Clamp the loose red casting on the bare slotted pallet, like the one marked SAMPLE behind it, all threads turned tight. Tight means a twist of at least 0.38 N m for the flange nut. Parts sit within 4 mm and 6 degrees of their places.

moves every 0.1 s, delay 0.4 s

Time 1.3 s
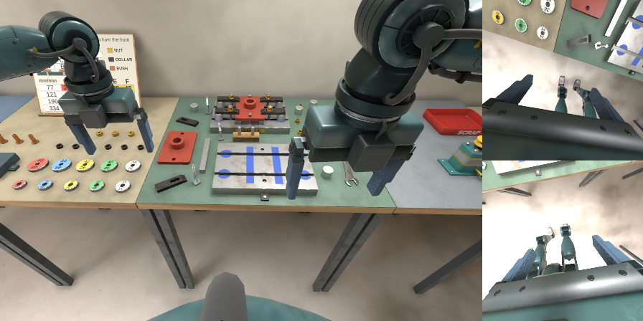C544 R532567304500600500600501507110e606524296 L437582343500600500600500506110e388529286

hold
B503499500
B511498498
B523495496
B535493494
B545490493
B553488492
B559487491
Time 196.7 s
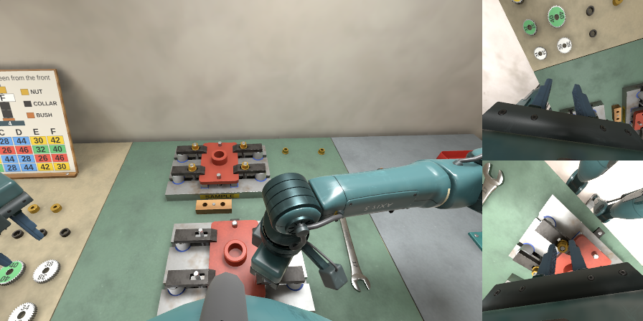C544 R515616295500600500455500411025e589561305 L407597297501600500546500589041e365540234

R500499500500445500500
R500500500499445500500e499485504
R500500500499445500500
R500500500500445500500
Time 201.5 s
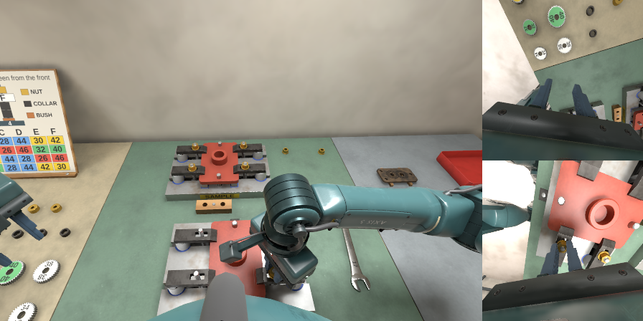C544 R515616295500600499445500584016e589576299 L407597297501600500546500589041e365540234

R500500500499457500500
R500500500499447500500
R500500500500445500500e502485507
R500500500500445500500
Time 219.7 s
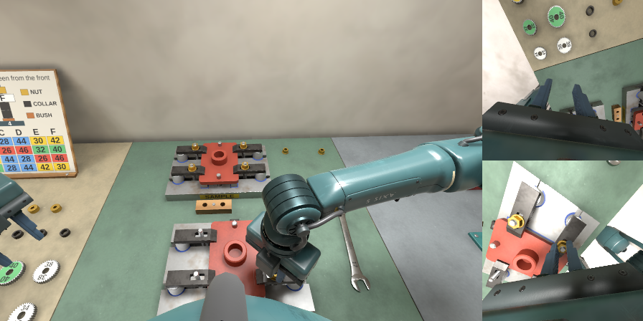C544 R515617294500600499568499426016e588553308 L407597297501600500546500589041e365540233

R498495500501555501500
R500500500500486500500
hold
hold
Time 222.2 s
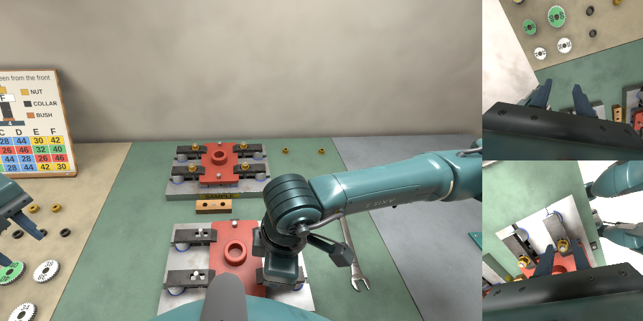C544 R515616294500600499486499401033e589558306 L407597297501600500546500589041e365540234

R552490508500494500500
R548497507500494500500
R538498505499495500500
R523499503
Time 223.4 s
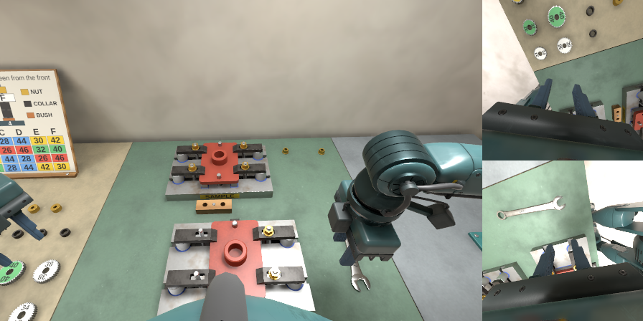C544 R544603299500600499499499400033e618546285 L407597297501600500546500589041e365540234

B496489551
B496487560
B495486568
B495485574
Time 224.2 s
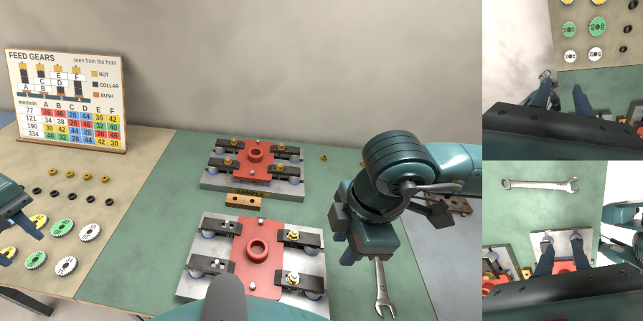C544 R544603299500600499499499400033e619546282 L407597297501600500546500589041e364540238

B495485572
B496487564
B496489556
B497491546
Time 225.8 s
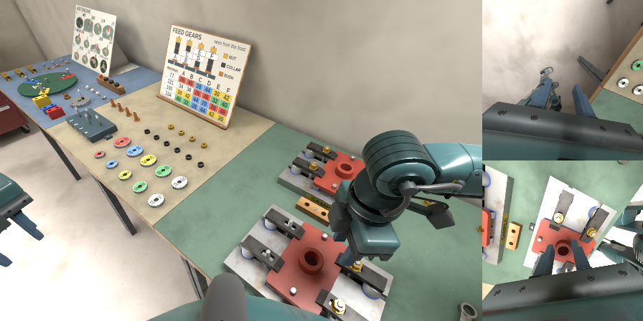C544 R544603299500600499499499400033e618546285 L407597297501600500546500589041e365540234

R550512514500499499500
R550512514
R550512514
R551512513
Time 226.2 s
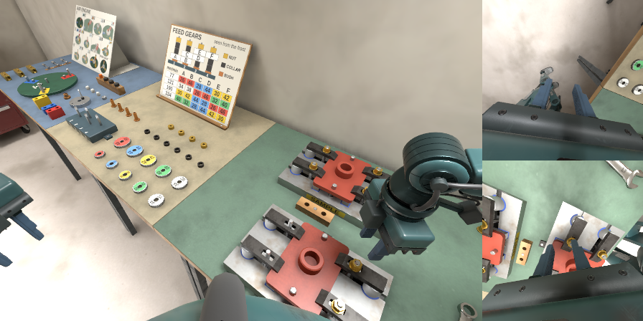C544 R562607304500600499499499400033e627545271 L407597297501600500546500589041e365540234

R550511513
R550512513
R549512514
R550512514500499500500
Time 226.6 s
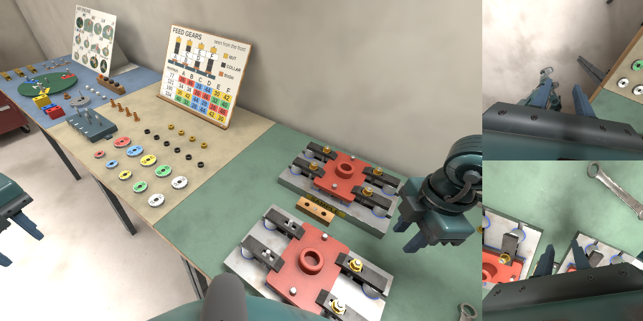C544 R583612310500600500499500400033e632543257 L407597297501600500546500589041e365540234

R550511514
R550512513
R549512513
R549512514
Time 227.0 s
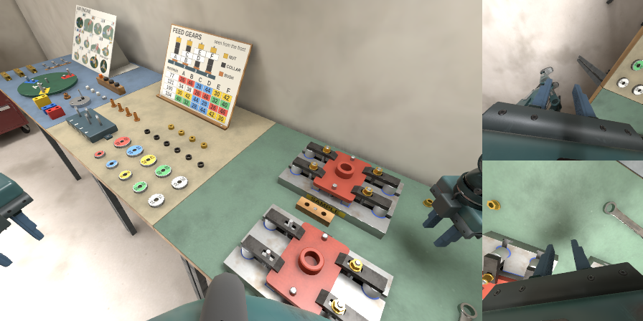C544 R602617316500600500499500400033e633542251 L407597297501600500546500589041e365540234

R549511514
R549511514
R548511513501499500500e496506522
R541510511
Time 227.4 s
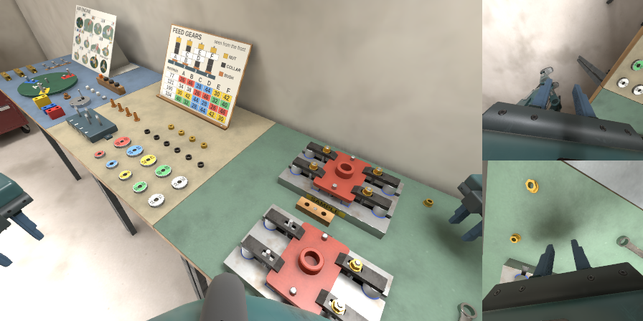C544 R625623323499600500500500400033e633542252 L407597297501600500546500589041e365540234

R532506509
R517504504
hold
R501500500
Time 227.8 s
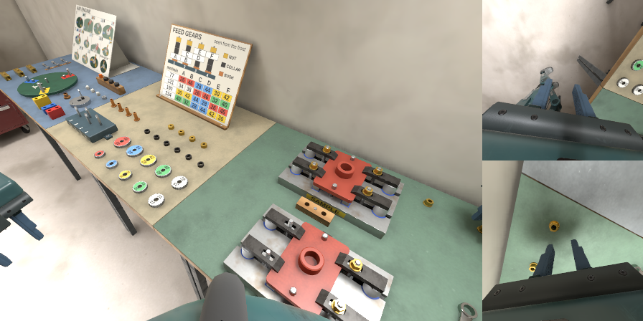C544 R646627329499600501501501400033e631545259 L407596297501600500546500589041e365540234

hold
hold
hold
hold
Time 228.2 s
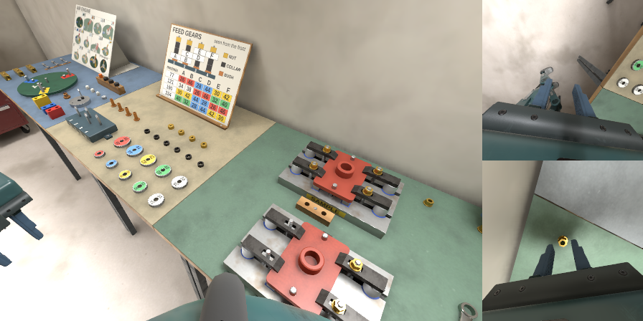C544 R652629331499600501501501400033e630547264 L407596297501600500546500589041e365540234

R499508500500501500500
R500515500
R500516500499501500500
R500511499
R499506500
hold
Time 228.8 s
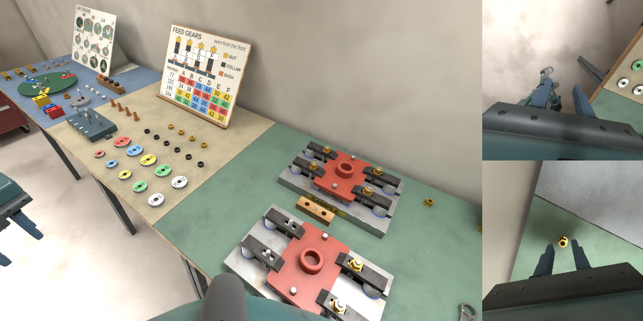C544 R652630331500600501500501400033e630547264 L407596297501600500546500589041e365540234

hold
R501500500500500500474
hold
hold
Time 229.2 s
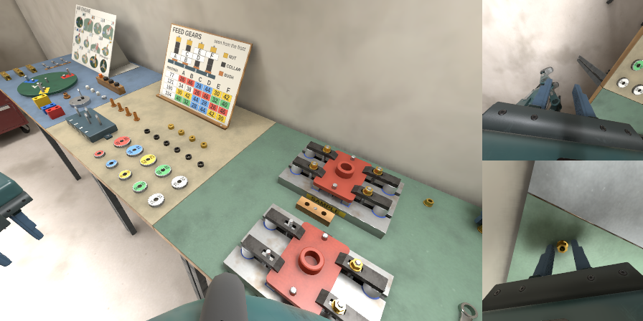C544 R652635331499600500500500400033e629549266 L407596297501600500546500589041e365540234

hold
hold
hold
hold
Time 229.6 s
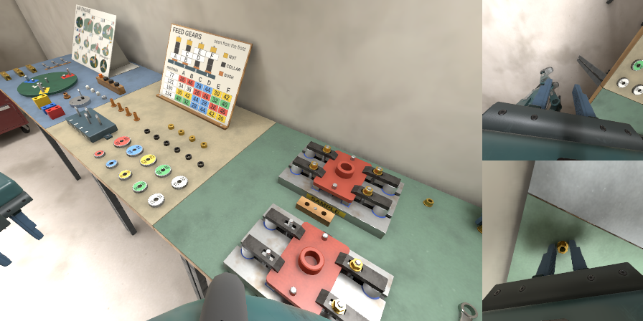C544 R652635331500600500500500400022e628549266 L407596297501600500546500589041e365540234

hold
R500489500
R498477500500499500500
R487469499500493500500
R473468499500486500500
R459472498500478500500
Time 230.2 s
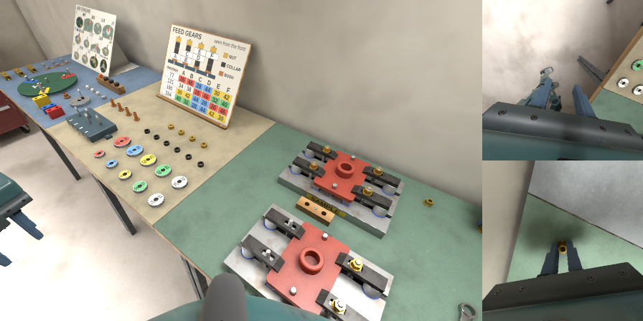C544 R652635331500600500500500400016e629549266 L407596297501600500546500589041e365540234

R451477497500473501500
R447480498500471501500
R445483498499470500500
R444485497499470500500
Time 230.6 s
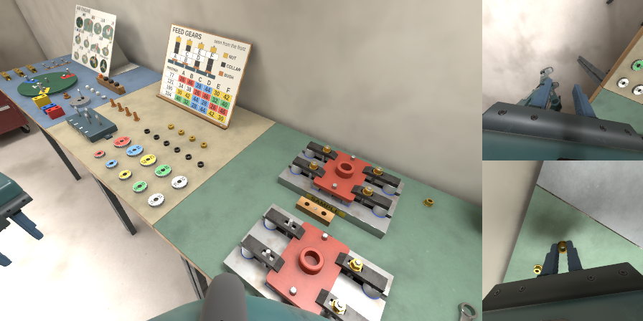C544 R646623330500600500510500401016e631545260 L407596297501600500546500589041e365540234

R444486497500469501500
R445486498500469501500
R444487498499470501500
R444488498500470500500e496498518
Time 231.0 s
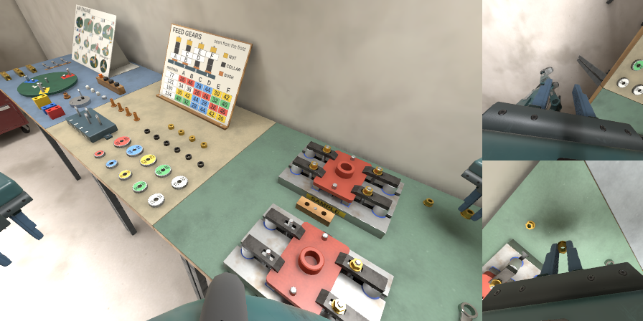C544 R625614329500600500549500413016e632542255 L407596297501600500546500589041e365540234

R444489497500469500500
R444489497500470501500
R444490497499470501500
R444490498499469500500
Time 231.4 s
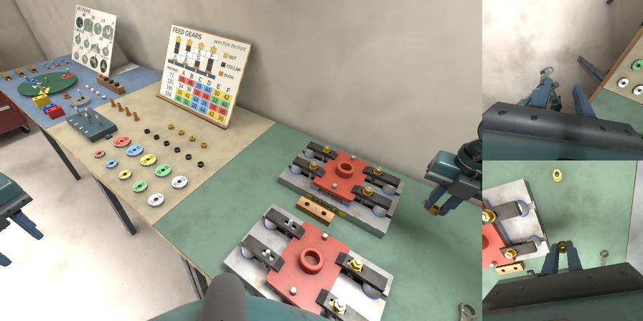C544 R604609327500600501579500439016e631542259 L407596297501600500546500589041e365540234

R443490498500469500500
R443491497500470501500
R443492497500470501500e475499538
R443494497500469500500e470497540
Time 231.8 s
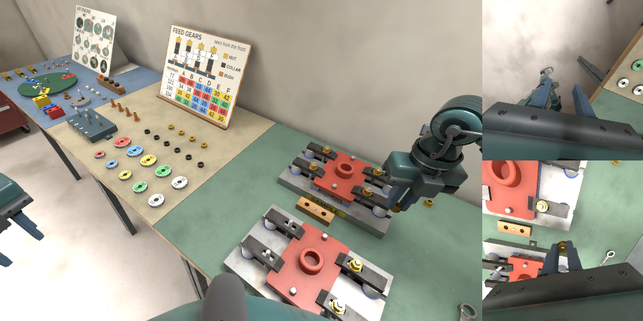C544 R577604325500600500599500485016e628543269 L407597297501600500546500589041e365540234

R443496497500469500500
R445501497500470500500
R449506498500472500500
R465513498500481500500
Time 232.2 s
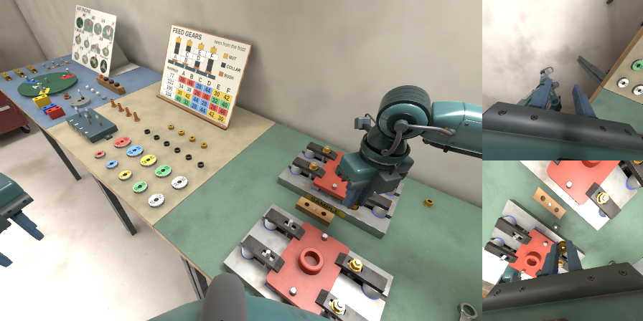C544 R553600324499600500595501531016e618544285 L407597297501600500546500589041e365540234

R483516499500490501500
R495511499
hold
R500501500
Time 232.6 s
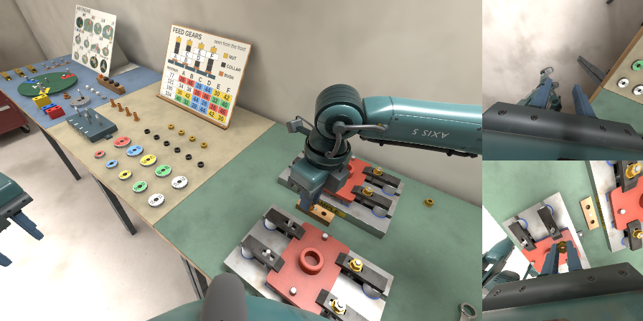C544 R533600322500600500576500565016e602544301 L407596297501600500546500589041e365540234

hold
hold
hold
hold
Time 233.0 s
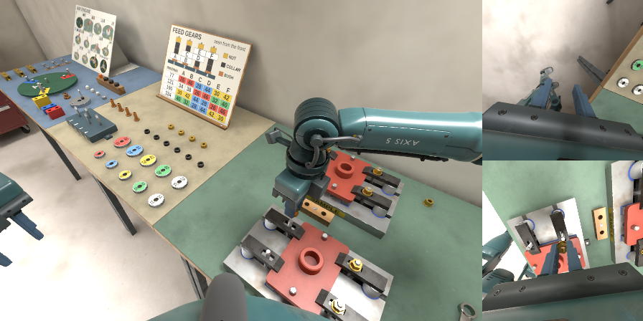C544 R525605322499600500566501575016e599547303 L407596297501600500546500589041e365540234

R500509500
R500518501
R500519501
R500514500
R500512500
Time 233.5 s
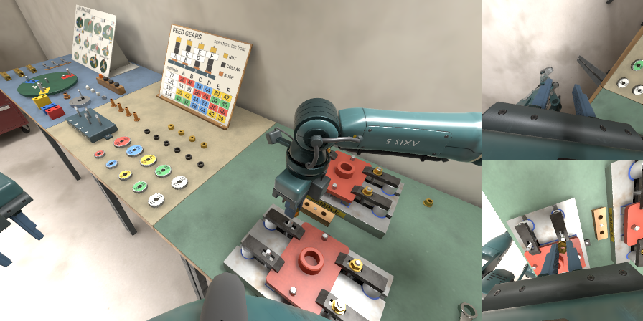C544 R526605322499600500567501575016e599547303 L407596297501600500546500589041e365540234

R500511500
R500509500
R500507500
hold
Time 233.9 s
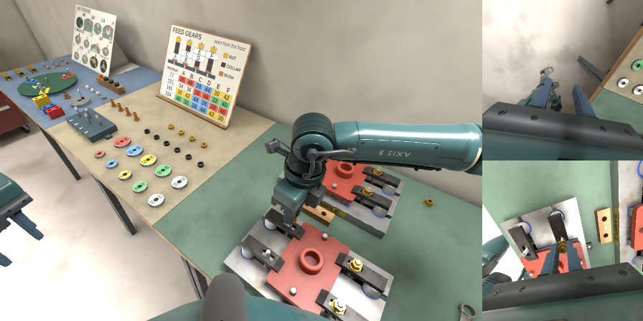C544 R526612322499600500567501575016e599550303 L407596297501600500546500589041e365540233

hold
R500502500500521500500
R500502500500543500500
R500502500500553500500
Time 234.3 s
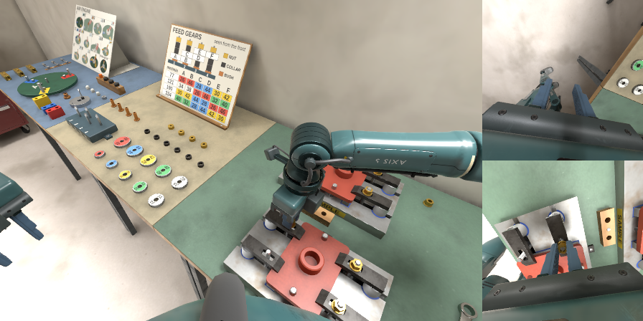C544 R526615322499600500567501575016e598552303 L407596297501600500546500589041e365540234

R500502500500554500500
R500502500500554501500
R500502500500554501500e501504498
R499502500500554501500
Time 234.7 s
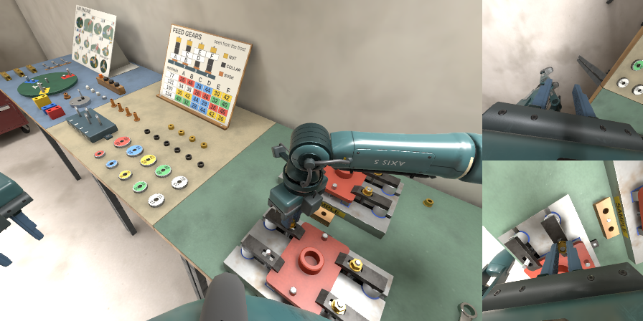C544 R526616322499600500585500552016e598553303 L407597297501600500546500589041e365540234

R499502500500554501500
R499502500500553501500
R499502499500554501500
R499502499500554500500
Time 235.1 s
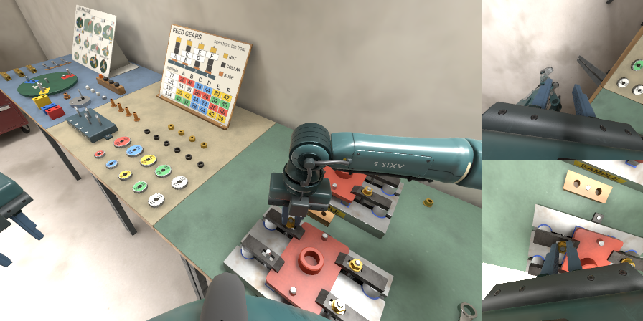C544 R526616322500600500597500477016e598555302 L407597297501600500546500589041e365540234

R499502500501554500500
R499502500501553501500
R499502500500553501500
R499502500500554501500
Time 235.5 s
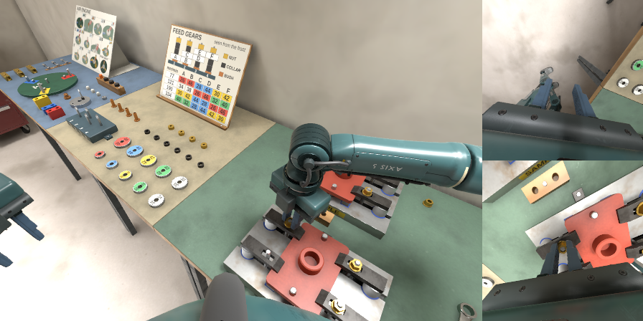C544 R526616322500600500553500415016e598558301 L407597297501600500546500589041e365540234

R499502500501554501500e500505498
R500502500501554500500
R500502501500554500500
R500501501500554500500
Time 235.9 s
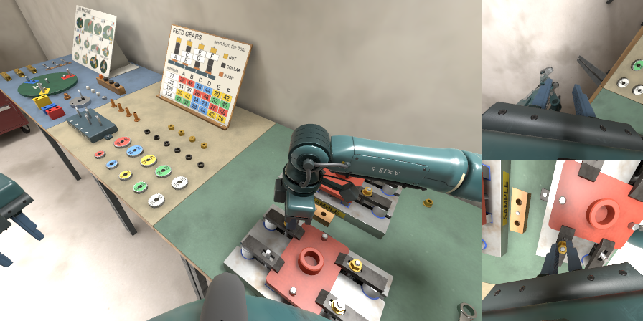C544 R526616322500600500479500402016e598562300 L407597297501600500546500589041e365540234

R500501501501554500500
R500501501501554500500
R501501501501553500500
R501501501501554500500
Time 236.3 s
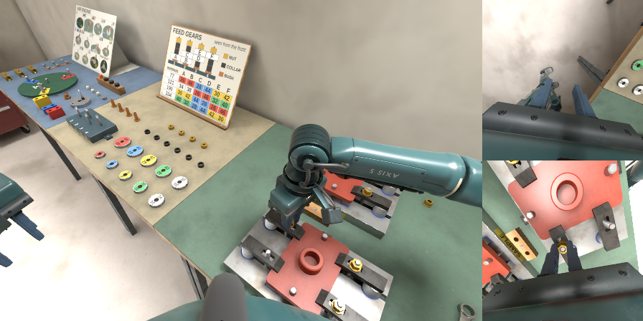C544 R526616322499600499416499445016e598564300 L407597297501600500546500589041e365540234

R501501501500554500500
R501501501500554499500
R501501500500553499500
R502501500501553499500e497507498
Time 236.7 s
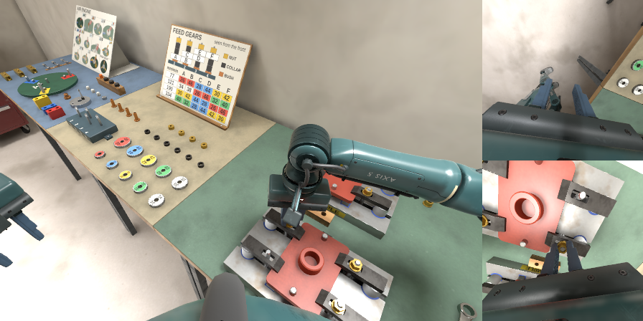C544 R525616322499600500400499510016e597568298 L407597297501600500546500589041e365540234

R502501500500550500500
R502501500500532500500
R501501500500512499500
hold
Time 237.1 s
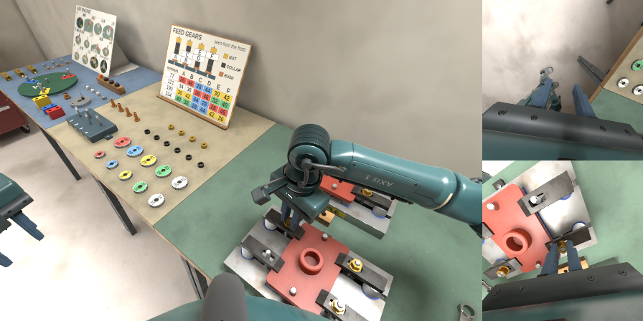C544 R525616322499600500444500583016e596572297 L408597297501600500546500589041e365540234

hold
R501501500500499500510
R501501500500495500509
R500501500500476500500
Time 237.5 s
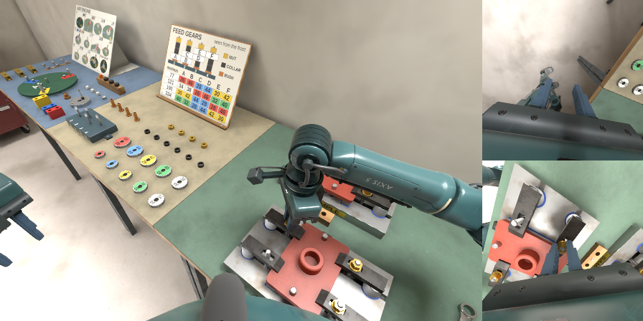C544 R525616322498600500488500599016e596574296 L407597297501600500546500589041e365540234

R500500501500457499500
R500500501500447499500
R500500500500445500500
R500499500500445500500
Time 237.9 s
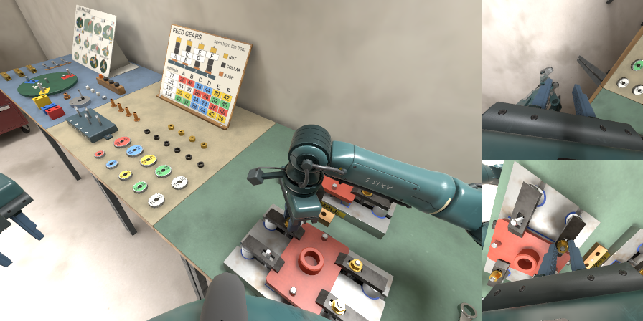C544 R526616322499600500485500599025e596574296 L407597297501600500546500589041e365540234

R500499500500445500500
R499500500500445500500
R500500500499446500500
R500500500500445500500
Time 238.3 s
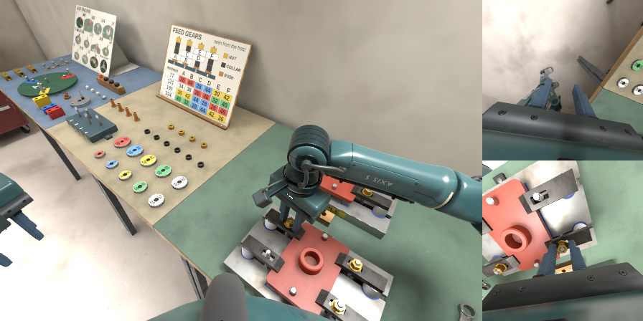C544 R526617322500600500432500573025e597570297 L407597297501600500546500589041e365540234

R500500500500445500500
R500500500500445500500
R500500500500445500500
R500500500500445500500
